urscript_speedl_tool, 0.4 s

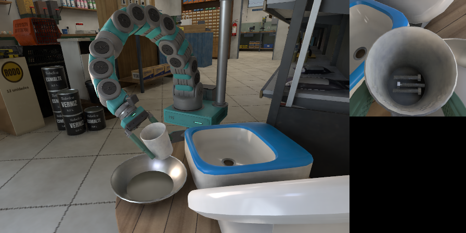R -54 316 544, 68 67 -31, -65 35 -67, 72. Camera 775, -1 37 93, 100 3 0

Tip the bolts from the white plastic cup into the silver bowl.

speedl(in_tool([0.068, 0.074, 0.032, 0.13, 0.08, 0.27]), a=5)
rq_move(37)
